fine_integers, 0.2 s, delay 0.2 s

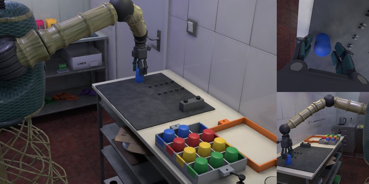R 747 292 77, 0 0 -100, 21 -98 0, 66. Base. Camera 227 -1512 841, 25 87 -44, 96 -27 1
74690,29242,7697,31237,3236,-38,6638,0,0,0

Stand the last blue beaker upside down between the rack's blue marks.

74616,29271,7773,31239,3249,-37,4236,18,1,1
